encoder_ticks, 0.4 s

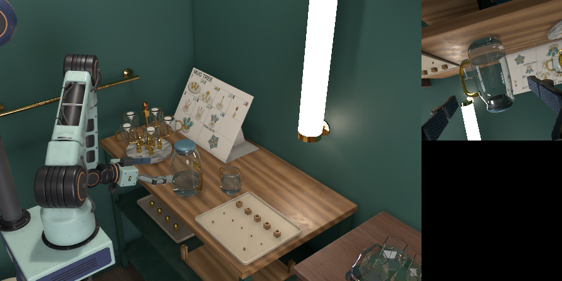R joints -52 54 6 135 -126 81 5, 449 247 948, 95 0 -31, 0 100 0, 138. Torso joints 424. Base. Camera -236 -1011 1894, 51 70 -51, 80 -59 -2
1458,2660,2116,3588,619,2971,2102,138,424,0,0,2048

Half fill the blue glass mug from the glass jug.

1458,2663,2115,3586,618,2972,2103,138,424,0,0,2048
